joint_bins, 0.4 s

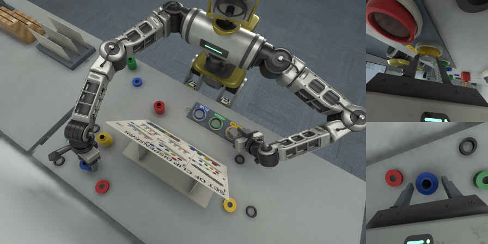R joints 90 16 -106 37 -87 61 -152, 695 -211 47, 38 -3 -93, -8 -100 0, 72. L joints 62 81 -80 119 -56 81 -100, 244 235 44, -46 -56 -69, 77 -63 0, 40. Torso joints 333. Base. Camera 611 156 744, -36 -19 -91, -53 85 4

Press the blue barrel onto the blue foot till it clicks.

128 128 128 128 128 128 128 95 128 128 128 128 128 128 128 128 128 128 128 128
